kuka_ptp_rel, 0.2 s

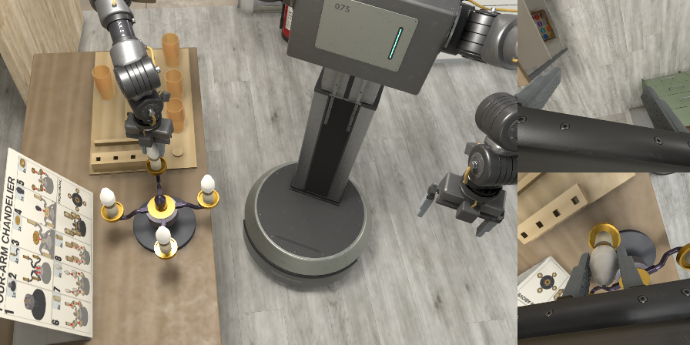R joints 94 62 -110 111 -74 -4 127, 436 -429 197, 0 0 -100, -19 98 0, 34. L joints 133 34 -123 105 -75 31 155, 506 292 444, 0 0 -100, 0 100 0, 110. Torso joints 901. Base. Camera 1109 33 1369, -52 -13 -85, -34 94 6

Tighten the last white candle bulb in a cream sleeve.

R: PTP_REL {A1 -0.06, A2 -0.31, A3 0.03, A4 -0.26, A5 -0.11, A6 0.15, A7 0.34}
R: GRIP(28.6)
L: PTP_REL {A1 -0.06, A2 -0.05, A3 -0.04, A4 -0.15, A5 0.01, A6 0.01, A7 -0.11}
